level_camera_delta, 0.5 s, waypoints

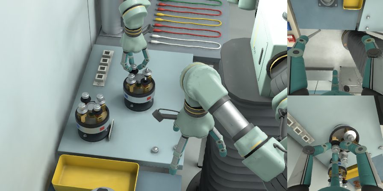R -19 1110 1289, 0 100 1, 32 0 -95, 25, tips 0 -20 146, 19 11 146, -18 10 147. L 137 937 761, 0 100 0, -40 0 92, 142, tips 0 82 147, 71 -41 147, -71 -41 147. Base. Camera 1266, 1 70 71, 100 -2 0

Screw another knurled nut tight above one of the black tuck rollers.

R500500499499346500502t500498500i499500500m499501500 L500500500 B500500500
